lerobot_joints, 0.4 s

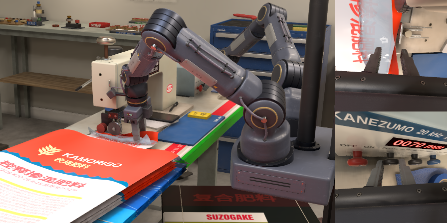R joints 53 42 8 72 -11 10 -56, 526 -693 39, 57 -38 -73, 0 -89 46, 29. L joints 13 47 32 98 -42 47 42, 491 80 36, 3 -24 -97, 0 -97 24, 37. Torso joints 429. Base. Camera -225 1556 586, 37 -89 -28, -92 -39 2
{"right_j1.pos": 53.4, "right_j2.pos": 42.5, "right_j3.pos": 7.7, "right_j4.pos": 71.5, "right_j5.pos": -11.2, "right_j6.pos": 9.9, "right_j7.pos": -56.4, "right_grip.pos": 27, "left_j1.pos": 12.6, "left_j2.pos": 47.4, "left_j3.pos": 32.3, "left_j4.pos": 97.6, "left_j5.pos": -42.4, "left_j6.pos": 47.5, "left_j7.pos": 41.7, "left_grip.pos": 33, "t1.pos": 428.6, "forward.pos": 0.0, "left.pos": 0.0, "turn_left.pos": 0.0}

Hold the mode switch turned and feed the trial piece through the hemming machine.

{"right_j1.pos": 53.4, "right_j2.pos": 42.6, "right_j3.pos": 7.7, "right_j4.pos": 71.4, "right_j5.pos": -11.1, "right_j6.pos": 9.7, "right_j7.pos": -56.3, "right_grip.pos": 19, "left_j1.pos": 17.9, "left_j2.pos": 47.6, "left_j3.pos": 35.1, "left_j4.pos": 98.4, "left_j5.pos": -40.0, "left_j6.pos": 45.2, "left_j7.pos": 36.6, "left_grip.pos": 25, "t1.pos": 428.6, "forward.pos": -0.1, "left.pos": 0.0, "turn_left.pos": 0.0}
